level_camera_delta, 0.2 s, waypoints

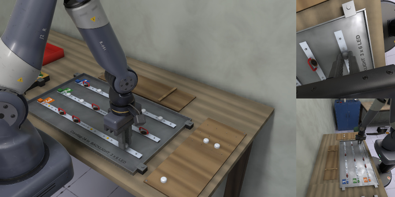R -65 615 702, 1 100 1, -61 1 -79, 15. Base. Camera 640, 0 55 84, 100 -1 0

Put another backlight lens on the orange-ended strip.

R499507501500500501485 B500500500
